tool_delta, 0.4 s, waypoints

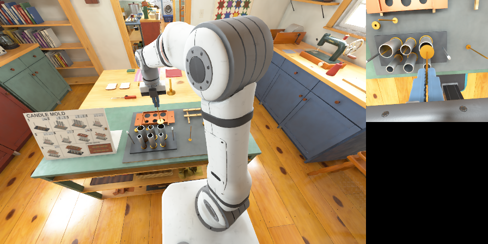R -134 418 483, 1 100 0, 99 -1 13, 3. Base. Head -7 49. Camera 739, 0 75 66, 100 0 0

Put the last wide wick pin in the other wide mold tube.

R499497602501499501497 B500500500 E501500
